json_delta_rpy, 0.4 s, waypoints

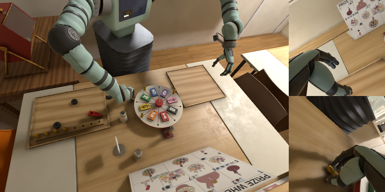R 396 -236 14, 10 8 -99, -60 80 0, 27, tips 12 20 105, 18 59 106, 3 59 106. L 623 192 192, -7 -29 -96, -97 26 -1, 57, tips 13 -4 104, 18 -74 105, 4 -74 105. Base. Camera 765 -479 706, -40 39 -83, 62 78 7

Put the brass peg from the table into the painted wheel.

{"right": {"position": {"x": 0.0, "y": 0.0, "z": -2.0}, "rotation": {"roll": 0.0, "pitch": -0.2, "yaw": 0.0}, "grip": 0.22, "thumb": {"thumb_x": 1.0, "thumb_y": 6.0, "thumb_z": 0.0}, "index": {"index_x": -0.1, "index_y": -4.4, "index_z": -0.2}, "middle": {"middle_x": 1.1, "middle_y": -5.0, "middle_z": -0.6}}, "left": {"position": {"x": 0.0, "y": 0.4, "z": -0.1}, "rotation": {"roll": 0.0, "pitch": 0.0, "yaw": 0.5}, "thumb": {"thumb_x": 0.1, "thumb_y": 0.1, "thumb_z": 0.0}, "index": {"index_x": 0.0, "index_y": -0.2, "index_z": 0.0}, "middle": {"middle_x": 0.0, "middle_y": -0.2, "middle_z": 0.0}}, "base": {"forward": 0.0, "left": -0.8, "turn_left": 0.0}}
